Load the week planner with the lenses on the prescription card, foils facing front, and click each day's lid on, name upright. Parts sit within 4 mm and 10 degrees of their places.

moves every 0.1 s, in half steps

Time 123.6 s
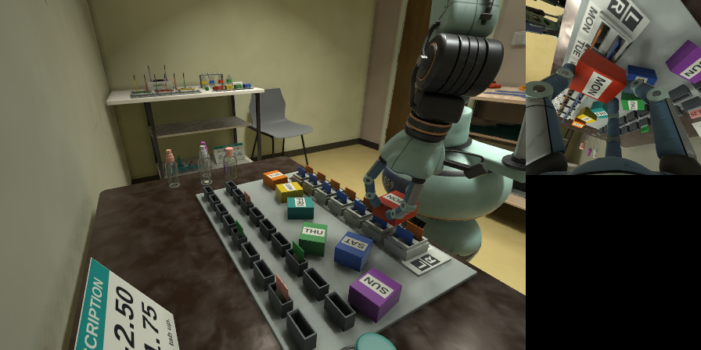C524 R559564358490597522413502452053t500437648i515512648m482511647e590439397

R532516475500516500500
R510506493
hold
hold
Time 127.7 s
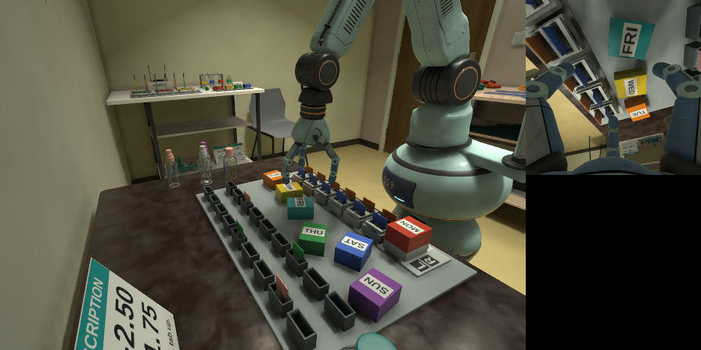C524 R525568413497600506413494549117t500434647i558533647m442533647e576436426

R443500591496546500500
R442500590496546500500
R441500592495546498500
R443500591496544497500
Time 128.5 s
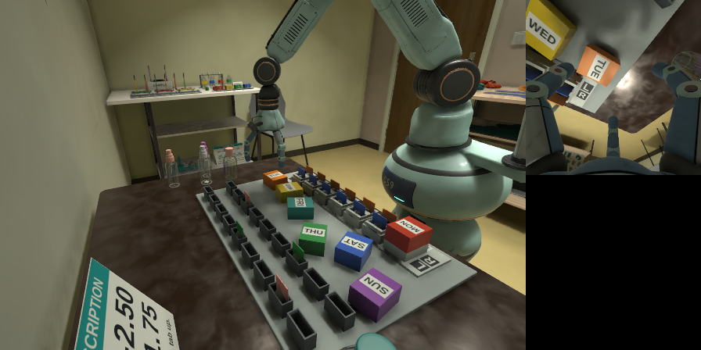C524 R504569447501600499452501588117t500434647i558533647m442533647e563444441

R500500500
hold
hold
hold
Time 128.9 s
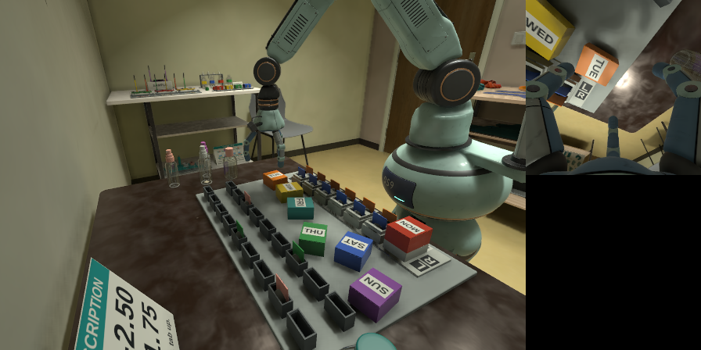C524 R503569447500600500452500588117t500434647i558533647m442533647e563444441

Rt500492500i483490501m517491501
Ri481489501m519489501
Ri484490501m517491501
Rt500498500i487492501m514492501
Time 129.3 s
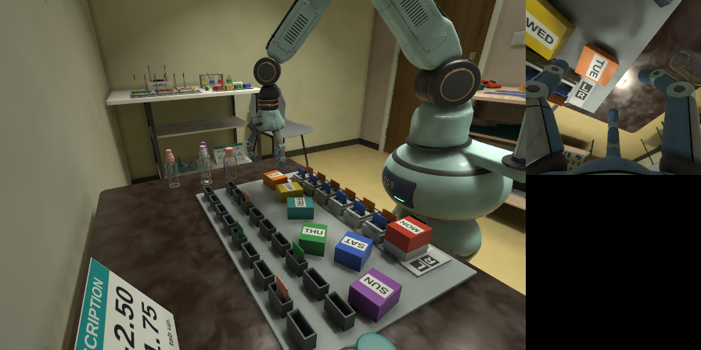C524 R503569447500600500452500588096t500426647i541523648m459524648e563444441

Ri487493501m513493501
Rt500499500i487493500m513493500
Rt500498500i487493499m513492499
Rt500498500i487492498m513492498
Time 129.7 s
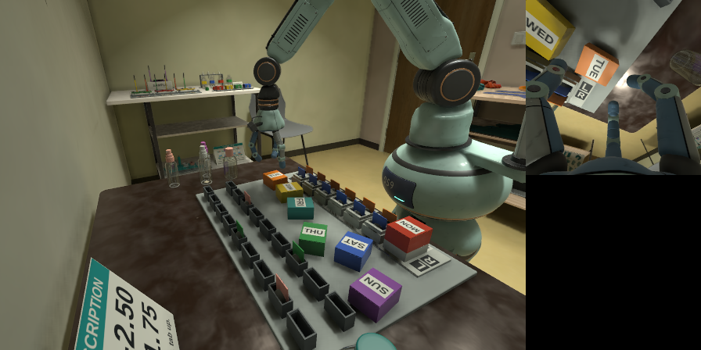C524 R503569447500600500452500588075t500424647i526515648m474515648e563444441

Rt500498500
hold
hold
R501526497
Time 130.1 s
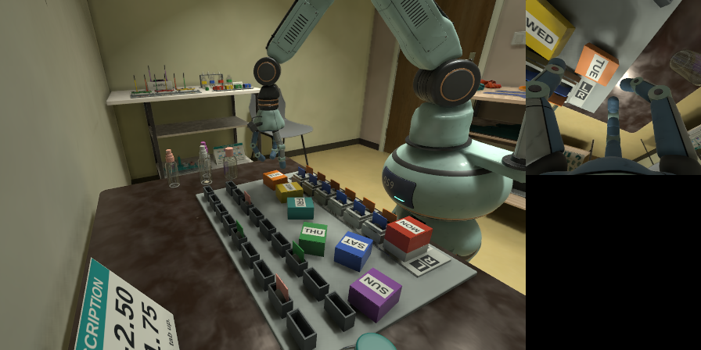C524 R503570447500600500452500588062t500422647i517509647m483510647e563444441

R502552495
R501554497
R500540500
R500528500
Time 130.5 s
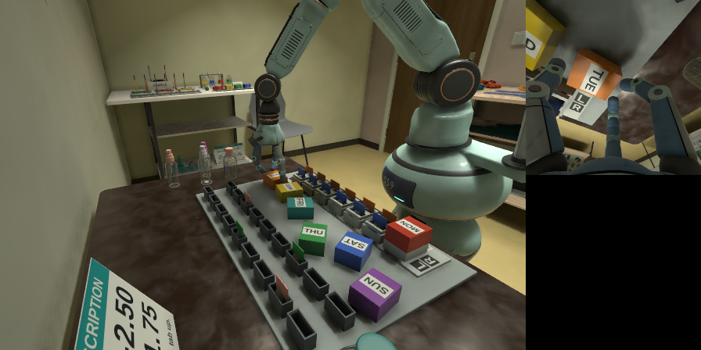C524 R504580446500600500452500588062t500422647i517509647m483510647e557449441

R500518500
R500508500
R500502500
hold
hold
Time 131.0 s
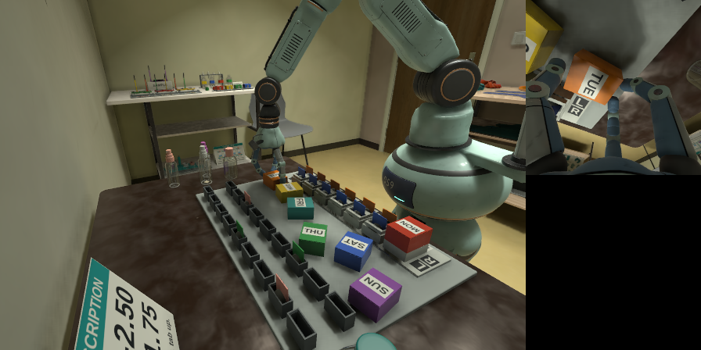C524 R504582446500600500452500588062t500422647i517509647m483510647e556450441

Rt500518502
Rt500521503
Rt500519501
Rt500522500
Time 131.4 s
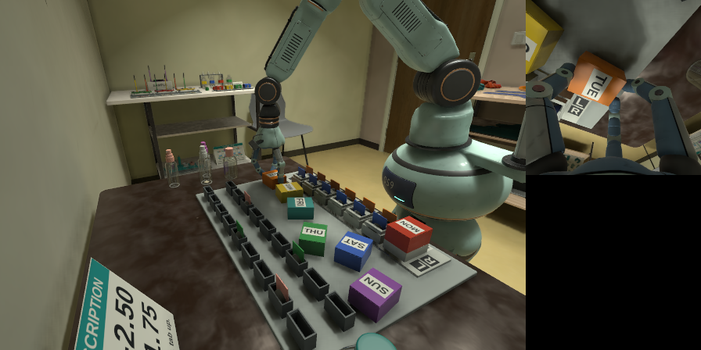C524 R504582446500600500452500588054t500436648i517512647m483512647e556450441

Rt500525499i499496499m500496499
Rt500529498i499491498m500491498
Rt500532496i499486497m501485497
Rt500533496i497482496m503481496
Ri495480495m506480495
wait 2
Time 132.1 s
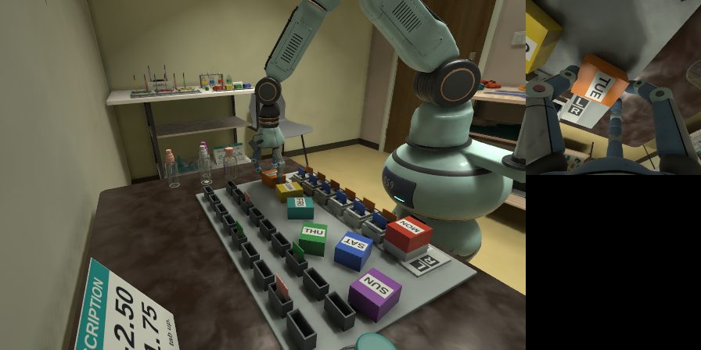C524 R504582446500600500452500588053t500442648i516516648m483515648e556450441

R500466500
R502432499
R510414488500498500500
R520418472500492500500
